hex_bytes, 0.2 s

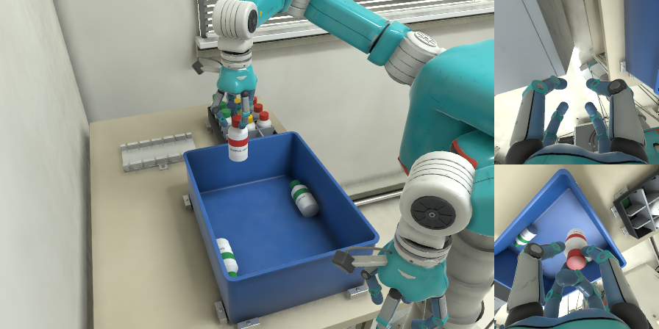R -24 446 759, 0 100 0, 91 0 42, 1, tips 0 -31 123, 18 0 126, 0 -17 79, -18 0 127. L 202 493 318, 2 100 0, -72 1 69, 43, tips 0 28 123, 28 0 123, 0 -28 123, -28 0 123. Base. Camera 693, -1 60 80, 100 1 0

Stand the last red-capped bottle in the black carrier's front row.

9979C37B080A7F9616FE0800800800800800800800800800800800800800800800800800800AA1800800800800800800800800800800800800800800800
